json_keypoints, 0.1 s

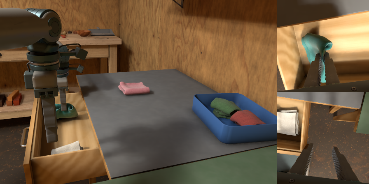R 539 -373 892, 0 0 -100, -1 -100 0, 50. L 577 119 740, 0 16 -99, 0 -99 -16, 10. Base. Camera 566 -939 1203, 31 88 -35, 95 -32 3
{"right": {"points": [538.9, -373.7, 1011.5, 539.2, -338.6, 891.6, 538.7, -408.1, 891.4]}, "left": {"points": [577.3, 100.2, 858.0, 577.1, 104.7, 737.2, 577.2, 133.9, 741.9]}, "base": [0.0, 0.0, 0.000]}

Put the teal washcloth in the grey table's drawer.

{"right": {"points": [539.0, -373.9, 1011.4, 539.2, -338.7, 891.5, 538.7, -408.3, 891.3]}, "left": {"points": [576.9, 87.5, 852.5, 577.2, 94.1, 731.9, 577.2, 121.2, 736.5]}, "base": [0.2, -0.1, 0.000]}
